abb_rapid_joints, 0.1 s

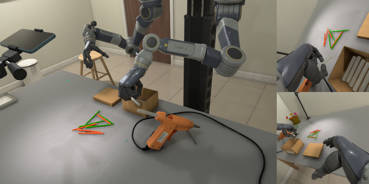R joints 91 42 -52 93 95 -91 5, 409 -343 143, -1 81 -59, 100 1 0, 96, tips 15 -12 123, 21 106 124, 4 107 126, -12 107 122, -28 104 102. L joints 17 67 -70 82 39 -76 26, 588 21 94, 8 15 -99, -88 47 1, 0, tips 17 -34 106, 19 -55 108, 6 -44 63, -10 -43 56, -22 -42 51. Torso joints 469. Camera 1135 519 551, -66 -56 -50, -60 79 -9
T_ROB_R: MoveAbsJ [91.2,41.7,-52.4,92.6,95.3,-91.4,5.4], vmax, fine, tool0;
T_ROB_R: g_MoveTo 96.0;
T_ROB_R: Set_thumb [15.1,-12.3,122.9];
T_ROB_R: Set_index [20.9,105.8,124.1];
T_ROB_R: Set_middle [4.2,106.6,125.7];
T_ROB_R: Set_ring [-12.4,106.6,121.6];
T_ROB_R: Set_little [-27.8,104.5,102.1];
T_ROB_L: MoveAbsJ [17.3,67.5,-70.4,81.8,39.1,-75.8,25.6], vmax, fine, tool0;
T_ROB_L: g_MoveTo 0.4;
T_ROB_L: Set_thumb [17.3,-34.4,106.4];
T_ROB_L: Set_index [18.6,-55.2,107.8];
T_ROB_L: Set_middle [6.5,-44.5,62.8];
T_ROB_L: Set_ring [-10.5,-43.3,56.2];
T_ROB_L: Set_little [-22.2,-42.0,51.4];
Set_torso [468.9];

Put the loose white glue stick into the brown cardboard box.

T_ROB_R: Set_thumb [15.1,-12.8,123.0];
T_ROB_R: Set_index [20.7,106.0,124.4];
T_ROB_R: Set_middle [4.3,106.6,125.8];
T_ROB_R: Set_ring [-12.5,106.4,122.0];
T_ROB_R: Set_little [-28.2,104.9,101.8];
T_ROB_L: MoveAbsJ [20.9,65.5,-70.8,88.0,42.7,-74.7,18.9], vmax, fine, tool0;
T_ROB_L: g_MoveTo 0.0;
T_ROB_L: Set_thumb [18.3,-40.8,103.4];
T_ROB_L: Set_index [19.7,-48.3,103.8];
T_ROB_L: Set_middle [6.4,-44.5,63.2];
T_ROB_L: Set_ring [-10.2,-43.1,56.2];
T_ROB_L: Set_little [-21.9,-42.0,51.4];
